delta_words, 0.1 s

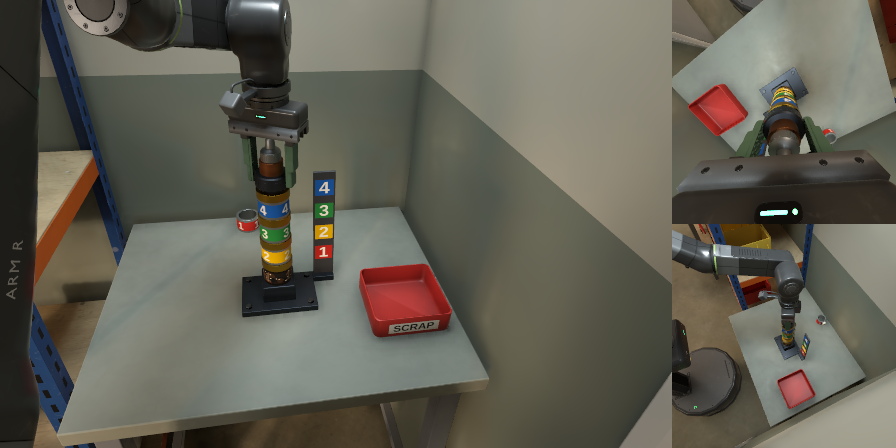R -94 342 639, 0 100 0, -95 0 30, 55. Base. Camera 605, 1 56 83, 100 -3 0

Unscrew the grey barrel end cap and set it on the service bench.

R left 1 tipaway 0 close 10 B500500500
